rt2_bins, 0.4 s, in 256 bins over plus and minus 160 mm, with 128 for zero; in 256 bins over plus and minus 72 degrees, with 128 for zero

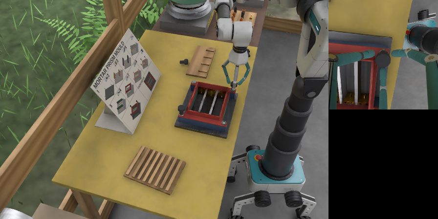R 291 -87 101, 0 0 -100, -76 65 0, 40, tips 0 -27 199, 23 13 199, -23 13 199. Base. Camera 536 1020 1166, 5 -67 -74, -100 -3 -4

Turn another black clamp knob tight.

0 128 128 128 128 128 219 196 128 128 128 128 128 128 128 128 128 128 128 128
